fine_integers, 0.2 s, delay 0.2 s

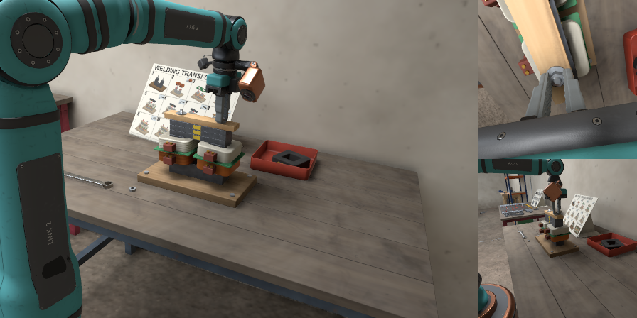R 616 5 222, 0 0 -100, 100 5 0, 17. Camera -224 -523 520, 81 44 -39, 51 -86 8
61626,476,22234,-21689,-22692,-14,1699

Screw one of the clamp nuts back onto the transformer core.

61570,488,22229,-21739,-22669,-44,3183
